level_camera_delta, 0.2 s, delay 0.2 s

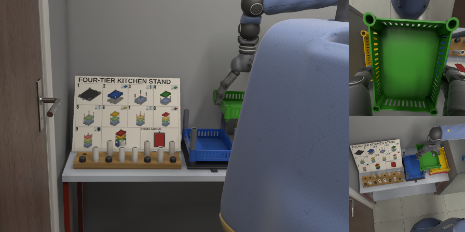R 278 412 1476, 1 100 0, -100 1 -9, 152, tips 0 -92 176, 15 93 176, -15 93 176. Camera 641, 2 31 95, 100 -5 0

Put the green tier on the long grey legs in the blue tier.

R405503484500500501495t500538508i500473508m500470509
